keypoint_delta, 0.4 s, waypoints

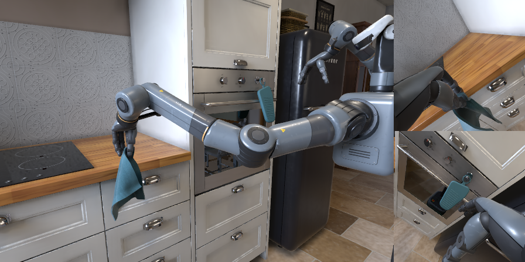R 541 -15 1075, 0 100 0, -60 0 80, 96, tips 17 -13 122, 29 106 123, 6 107 125, -18 107 121. L -239 217 751, -5 99 11, 59 12 -80, 0, tips 16 -35 125, 24 -50 125, 6 -51 125, -13 -48 121. Camera 1201, 0 19 98, 100 1 0

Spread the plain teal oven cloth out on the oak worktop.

R501500500 L500500499501500500500500499t503481495i499508497m500503498r500499500
